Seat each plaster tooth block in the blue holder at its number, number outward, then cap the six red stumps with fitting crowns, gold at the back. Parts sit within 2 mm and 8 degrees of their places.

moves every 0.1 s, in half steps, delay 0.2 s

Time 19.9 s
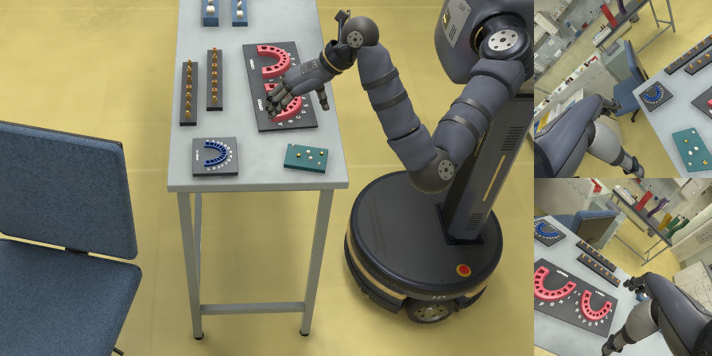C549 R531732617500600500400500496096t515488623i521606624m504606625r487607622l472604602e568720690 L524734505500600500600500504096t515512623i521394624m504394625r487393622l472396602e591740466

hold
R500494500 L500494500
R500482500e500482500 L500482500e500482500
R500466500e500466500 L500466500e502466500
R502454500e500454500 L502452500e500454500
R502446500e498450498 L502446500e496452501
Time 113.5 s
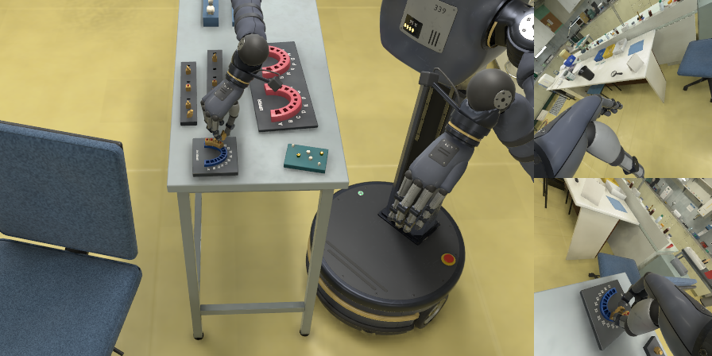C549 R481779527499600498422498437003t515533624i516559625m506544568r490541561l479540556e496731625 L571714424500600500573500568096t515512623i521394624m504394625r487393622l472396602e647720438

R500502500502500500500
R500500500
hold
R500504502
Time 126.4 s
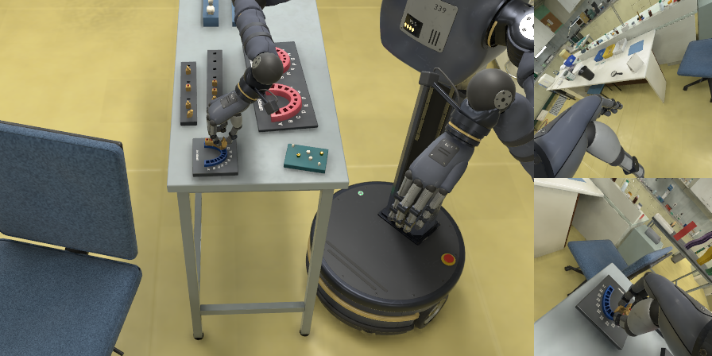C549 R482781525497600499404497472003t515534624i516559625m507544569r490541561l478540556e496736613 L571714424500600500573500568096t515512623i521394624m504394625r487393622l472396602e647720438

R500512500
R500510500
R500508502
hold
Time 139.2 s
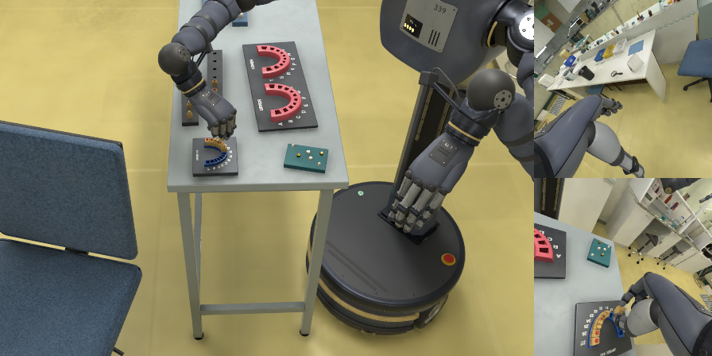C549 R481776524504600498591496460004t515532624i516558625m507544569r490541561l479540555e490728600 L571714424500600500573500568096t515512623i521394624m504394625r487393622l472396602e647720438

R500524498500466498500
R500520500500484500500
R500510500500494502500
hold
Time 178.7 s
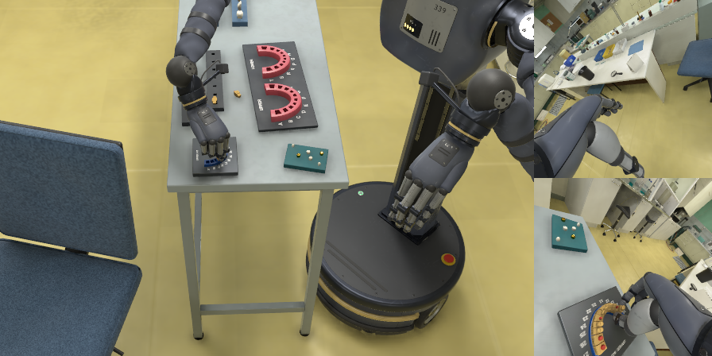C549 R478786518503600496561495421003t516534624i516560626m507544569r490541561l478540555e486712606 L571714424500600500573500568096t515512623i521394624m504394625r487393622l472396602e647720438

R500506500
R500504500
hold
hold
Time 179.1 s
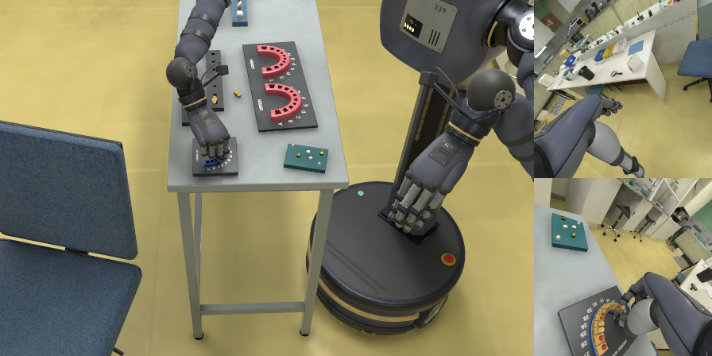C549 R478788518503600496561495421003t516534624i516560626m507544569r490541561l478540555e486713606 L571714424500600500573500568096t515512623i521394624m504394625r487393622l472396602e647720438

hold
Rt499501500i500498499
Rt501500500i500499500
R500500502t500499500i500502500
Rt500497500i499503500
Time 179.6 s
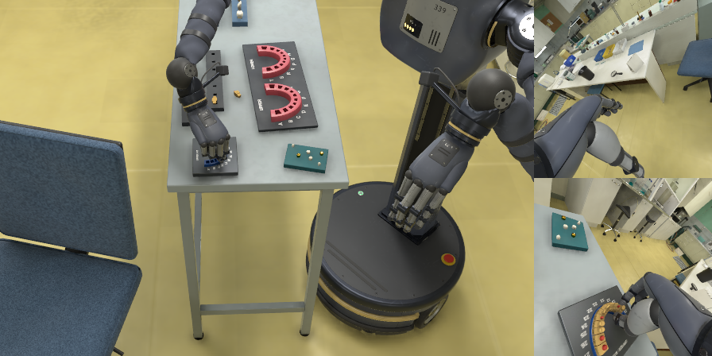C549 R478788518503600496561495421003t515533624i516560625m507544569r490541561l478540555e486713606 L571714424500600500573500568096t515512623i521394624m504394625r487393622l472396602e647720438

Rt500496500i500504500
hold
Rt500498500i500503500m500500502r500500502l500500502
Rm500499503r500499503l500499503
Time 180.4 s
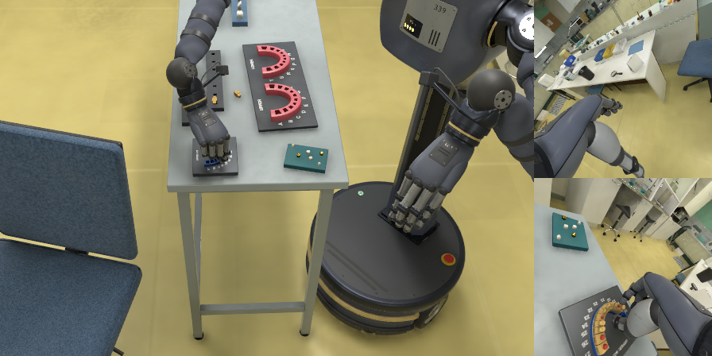C549 R478788518503600496561495421010t515529624i515565626m507543572r490540564l478539558e486713606 L571714424500600500573500568096t515512623i521394624m504394625r487393622l472396602e647720438

Rm500500502r500500501
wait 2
R500486500
R500470500500504500500
R499456504500520500500
R500452510500538500500
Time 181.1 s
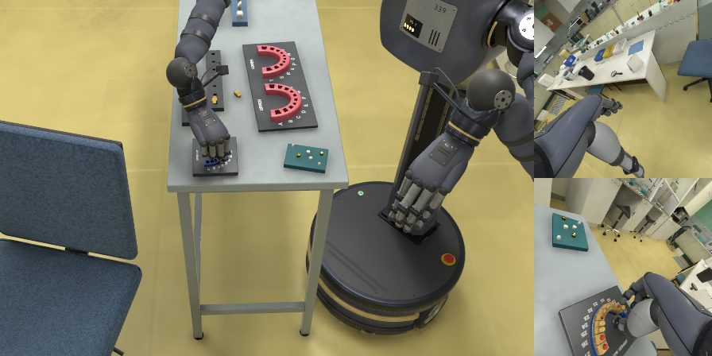C549 R478787518503600496561495421011t515529624i515566626m506543574r490540566l479539560e486713606 L571714424500600500573500568096t515512623i521394624m504394625r487393622l472396602e647720438

R498452526500552502500e505450570
R497456546502560502500e512446581
R496466564502562500500
R496478578502562498500
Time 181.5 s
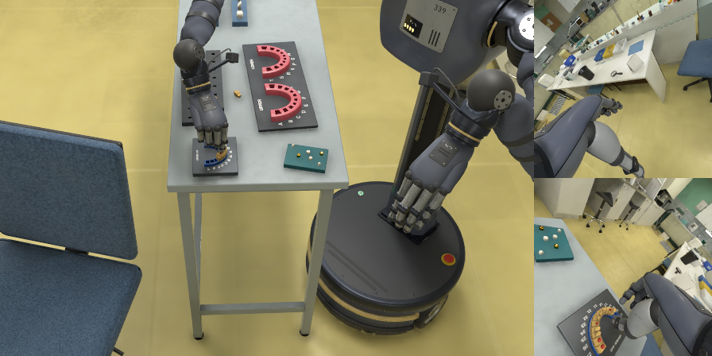C549 R478777521501600495540495408011t515529624i515566626m506543574r490540566l479539560e486705616 L571714424500600500573500568096t515512623i521394624m504394625r487393622l472396602e647720438

R494488590500562498500
R492494594500562500500
R492498592502562498500
R493500588502562498500
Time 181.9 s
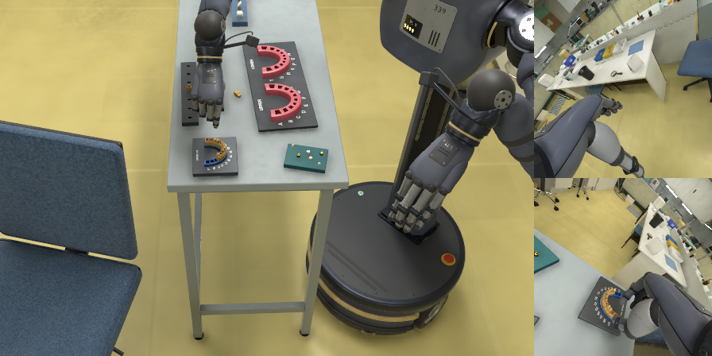C549 R477772537499600496494496400011t515529624i515566626m506543574r490540566l479539560e493698636 L571714424500600500573500568096t515512623i521394624m504394625r487393622l472396602e647720438

R491502582502562500500
R492504576502562498500
R494508568502562498500
R493514562502562498500
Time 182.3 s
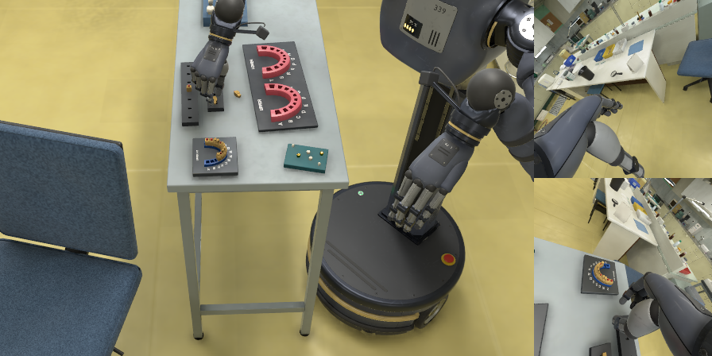C549 R475772557498600498450497413011t515529624i515566626m506543574r490540566l479539560e504698653 L571714424500600500573500568096t515512623i521394624m504394625r487393622l472396602e647720438

R494522552502562498500
R496528540502562498500
R498532528500562500500
R500532516500560500500
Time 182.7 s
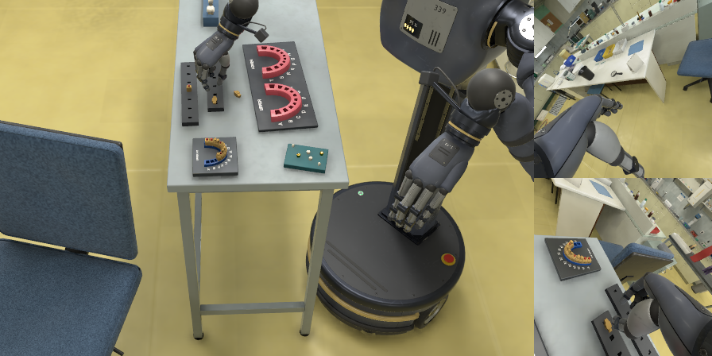C549 R474774570499600499417499445011t515529624i515566626m506543574r490540566l479539560e509698659 L571714425500600500573500568096t515512623i521394624m504394625r487393622l472396602e647720438

R499530508502552498500
R498526502502542498500e464508458
R500516500500524500500e476500472
Re492498489
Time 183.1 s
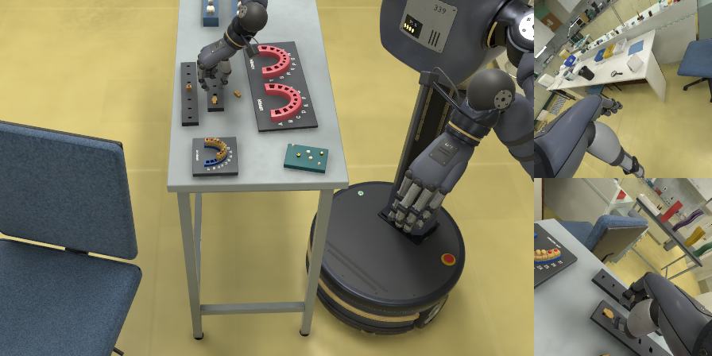C549 R473781575499600500401499485011t515529624i515566626m506543574r490540566l479539560e504700653 L571714424500600500573500568096t515512623i521394624m504394625r487393622l472396602e647720438

hold
hold
R498486500
R496470501500498498500
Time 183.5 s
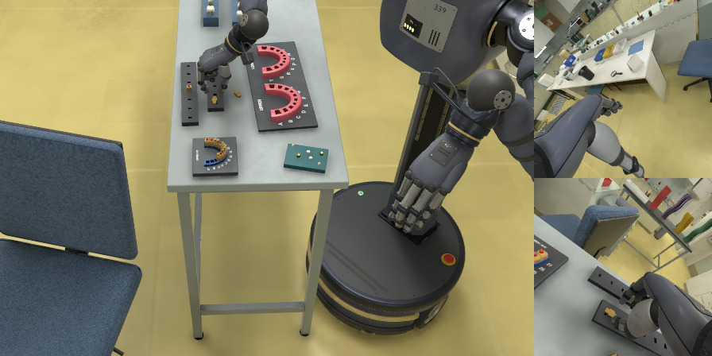C549 R473783575499600500400499495011t515529624i515566626m506543574r490540566l479539560e501700649 L571714424500600500573500568096t515512623i521394624m504394625r487393622l472396602e647720438

R487456508
R475450518
R457460532
R439478539500498500500
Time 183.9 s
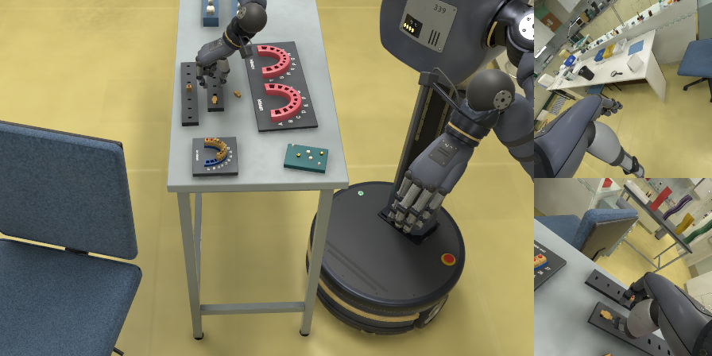C549 R471776576500600500400500494011t515529624i515566626m506543574r490540566l479539560e505698654 L571714424500600500573500568096t515512623i521394624m504394625r487393622l472396602e647720438

R437504541
R444522536
R462536526500498500500
R479542515
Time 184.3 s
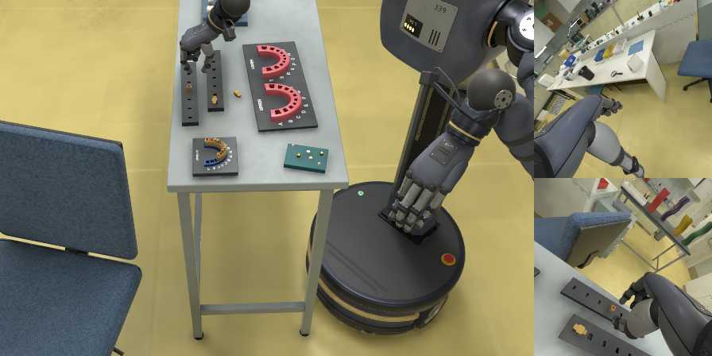C549 R461773583500600500400500494011t515529624i515566626m506543574r490540566l479539560e509698658 L571714424500600500573500568096t515512623i521394624m504394625r487393622l472396602e647720438

R491538507
R498530502
R500518500
hold
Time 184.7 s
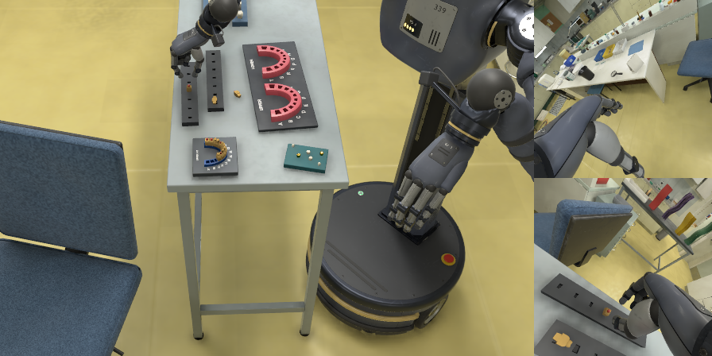C549 R455781587501600500400501492011t515529624i515566626m506543574r490540566l479539560e507698657 L571714424500600500573500568096t515512623i521394624m504394625r487393622l472396602e647720438

hold
hold
R501508496500498500500
R501516492500496500500
R504520490
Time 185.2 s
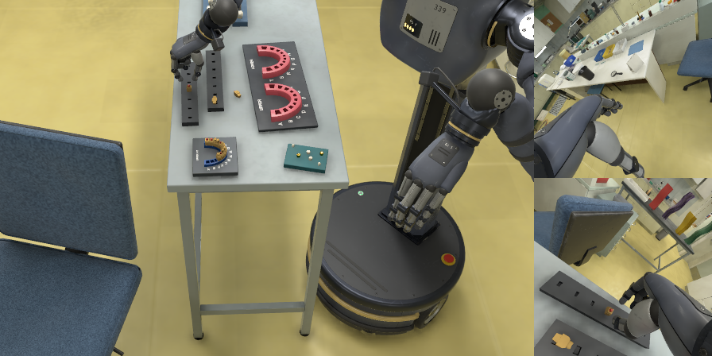C549 R455783587500600500400500493011t515529624i515566626m506543574r490540566l479539560e507698656 L571714424500600500573500568096t515512623i521394624m504394625r487393622l472396602e647720438

R503520492
R503518494
R500514498
R500510500
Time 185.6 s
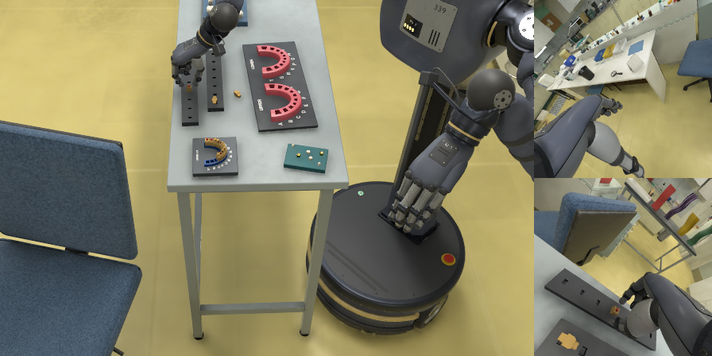C549 R455788585501600500400501491011t515529624i515566626m506543574r490540566l479539560e504699653 L571714424500600500573500568096t515512623i521394624m504394625r487393622l472396602e647720438

R500508500
hold
hold
hold
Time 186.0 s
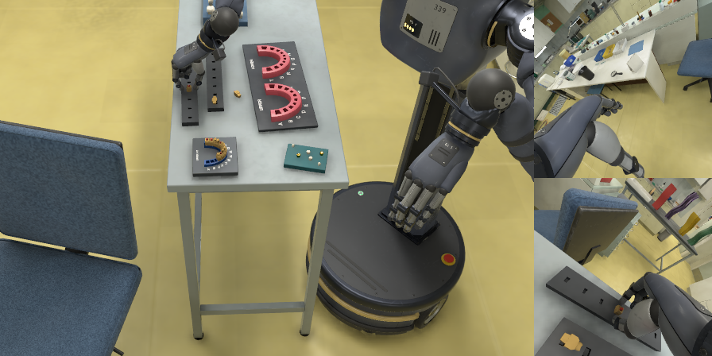C549 R455790585500600500400500491011t515529624i515566626m506543574r490540566l479539560e504700652 L571714424500600500573500568096t515512623i521394624m504394625r487393622l472396602e647720438

Rt500504500i500494500
hold
Rt500504500i500494500
Ri500496499
Rt501510497i502489496m500500498r500501498l500500498
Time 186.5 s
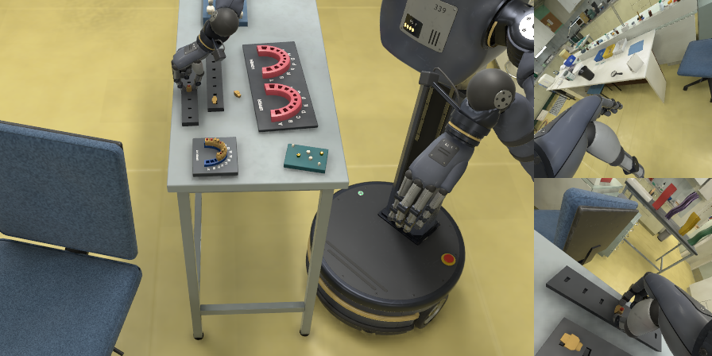C549 R455790585500600500400500491005t515532624i515561626m506543574r490540566l479539560e504700652 L571714424500600500573500568096t515512623i521394624m504394625r487393622l472396602e647720438

Rt502517494i503483493m500500497r500500497
Ri503485494m500500497r500500497l501500497
R500496500i503485495m500500497r500500497
R500490500t501516495i502484494m500500497r500500497l501501497
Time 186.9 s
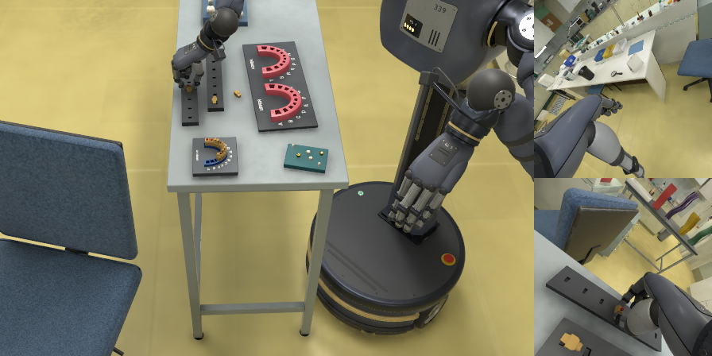C549 R455790585500600500400500491001t515534624i516558625m506543572r490540564l479539558e504700652 L571714424500600500573500568096t515512623i521394624m504394625r487393622l472396602e647720438

R500482500i502484494m500500497r500500497
R502482500t502514495i502485494m500500497r500500497l500500498
Rt502512496i502488495m500500497r500501497l500500498
Rt502510497i502489496m500500497l500500498
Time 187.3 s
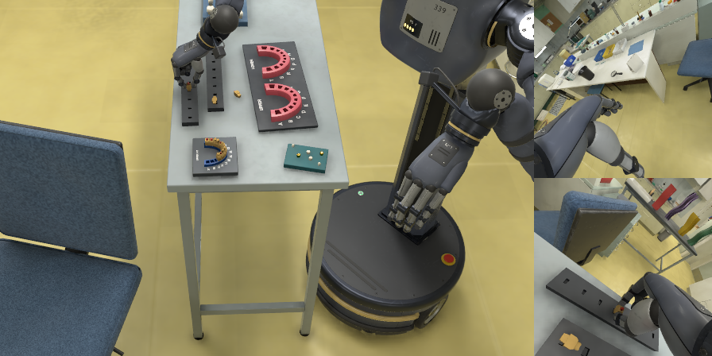C549 R455787585500600500400500491001t515534624i516558625m506543569r490540560l479540555e504699653 L571714424500600500573500568096t515512623i521394624m504394625r487393622l472396602e647720438

Rt501509497i501491497m500500497r500501498l500501498
Rm500500497
R500490498500490502500t501508498i501492498m500501498r499501498l500501499
R500474498500474502500t501506498i501494498l500501499
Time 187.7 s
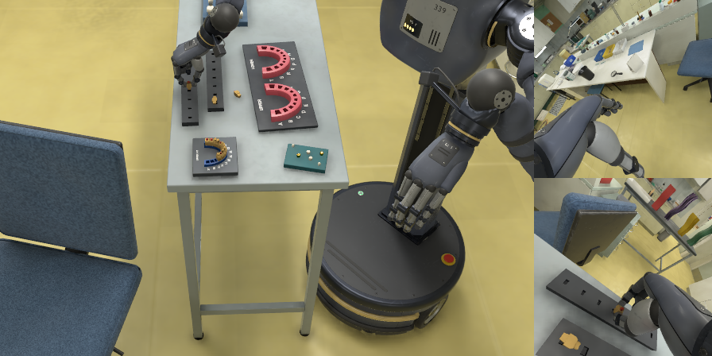C549 R455787585500600500400500491002t515534624i516558625m506544565r490541557l479540552e505699654 L571714424500600500573500568096t515512623i521394624m504394625r487393622l472396602e647720438

R504458490500462500500t501505499i501495498r500502500l500501500
R507450479500452500500t501504499m500500501r500501501
R513450457500448502500t501504499i501496499m500500502r500500502l501499502
R519456432498446502500t500504499i500497499
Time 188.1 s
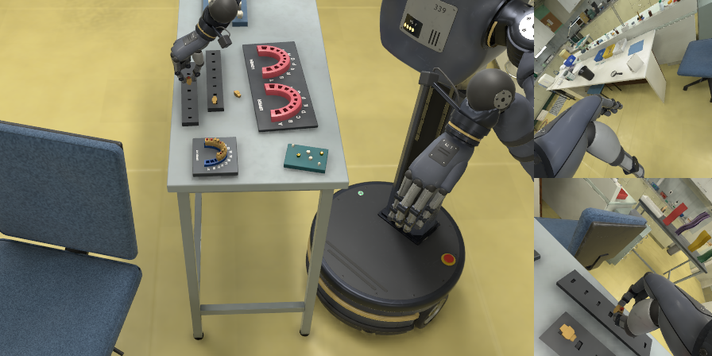C549 R456780583500600500405500470003t515533624i516558625m506545564r490542557l478542551e508698657 L571714425500600500573500568096t515512623i521394624m504394625r487393622l472396602e647720438

R524468411498446500500t500503499m500500502r500499502
R528484395500448500500m500499502l500500501
R530494387500448502500m500499502r500500502l500500501e447502439
R532498384498446500500m500500502l500500501e444498429
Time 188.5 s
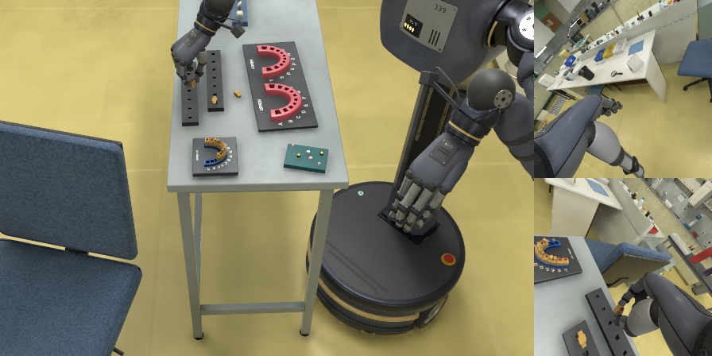C549 R460772567499600499424499435004t515533624i516559625m506544566r490542559l479540553e507697656 L571714425500600500573500568096t515512623i521394624m504394625r487393622l472396602e647720438

R532498387498446500500i500497500r500500501e447496425
R531500393498448502500l501500501e453500422
R527500401498448502500m500500501e459496423
R526500411498446500500r500500501
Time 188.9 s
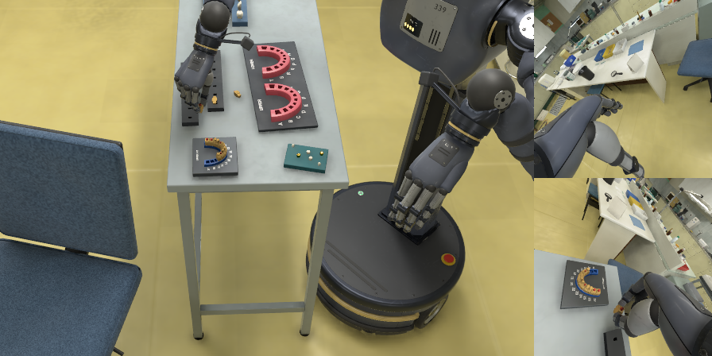C549 R467772543499600498455498411003t515533624i516559626m507544568r490542560l478540554e496698641 L571714424500600500573500568096t515512623i521394624m504394625r487393622l472396602e648720438

R522506422498446500500
R521512432498448500500
R516522446498448500500
R510530461498446500500
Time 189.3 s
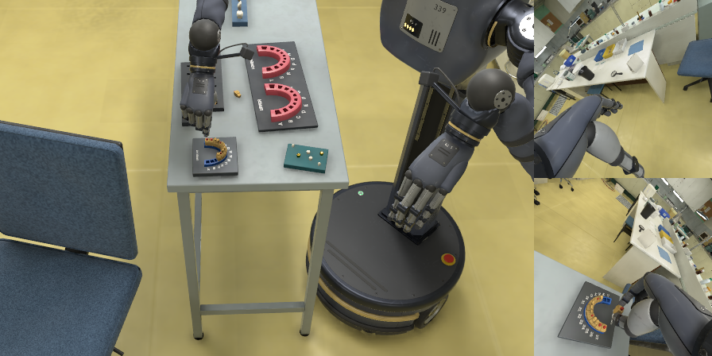C549 R472773524500600497493497400003t515533624i516559626m507544569r490542561l479540555e488697624 L571714424500600500573500568096t515512623i521394624m504394625r487393622l472396602e647720438

R508534477498454500500
R504532490498472500500
R502524498498486502500
hold
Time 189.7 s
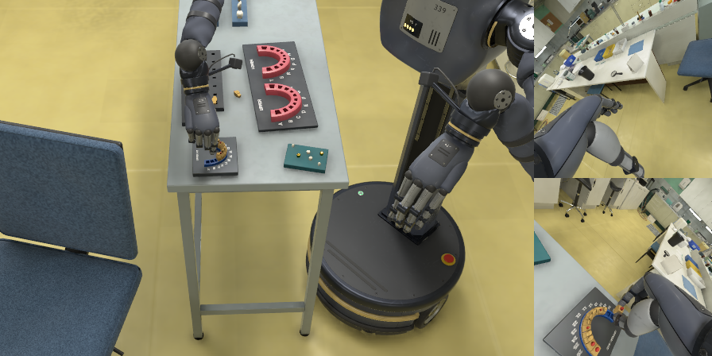C549 R475779516502600497528496404003t515533624i516559626m507544569r490542561l479540555e486705612 L571714424500600500573500568096t515512623i521394624m504394625r487393622l472396602e647720438

hold
hold
hold
R498508502496500497500
R498514502493502495500
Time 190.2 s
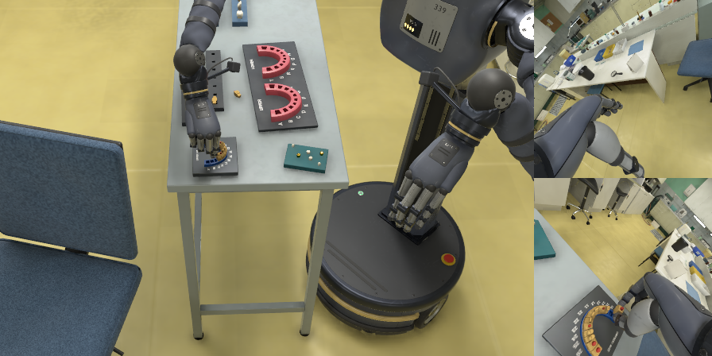C549 R475781516501600496531496405003t515533624i516559626m507544569r490542561l479540555e486707611 L571714424500600500573500568096t515512623i521394624m504394625r487393622l472396602e647720438

R500516502
R500512500498500500500
R500510500
R500508500
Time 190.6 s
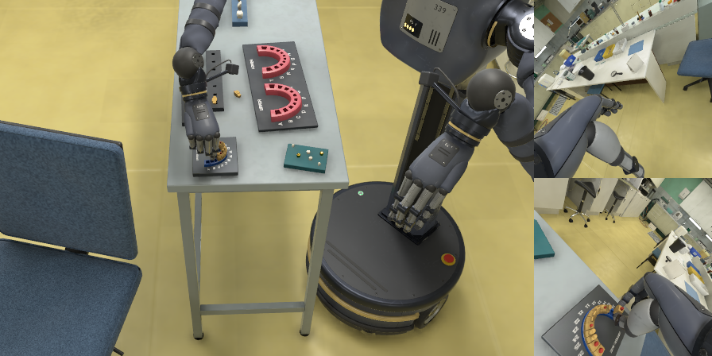C549 R474783516503600493531492405003t515533624i516559626m507544569r490542561l479540555e486710612 L571714424500600500573500568096t515512623i521394624m504394625r487393622l472396602e647720438

hold
hold
hold
R502502498
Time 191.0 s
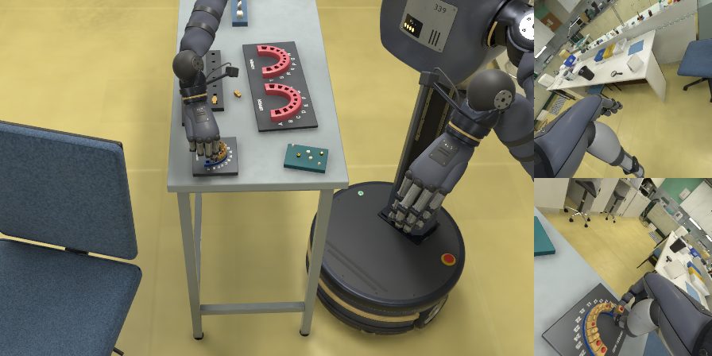C549 R474785516503600493531492405003t515533624i516559626m507544569r490542561l479540555e486711611 L571714424500600500573500568096t515512623i521394624m504394625r487393622l472396602e647720438

hold
hold
R500502500
R500504500
R500504500
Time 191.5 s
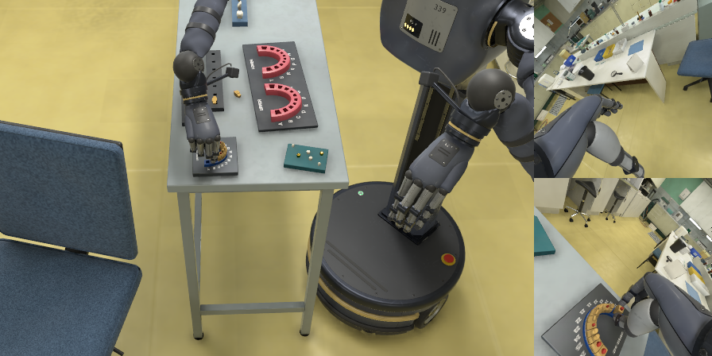C549 R475786516503600493531492405003t515533624i516559626m507544569r490542561l479540555e486711611 L571714424500600500573500568096t515512623i521394624m504394625r487393622l472396602e647720438

R500502500
hold
hold
R500504500
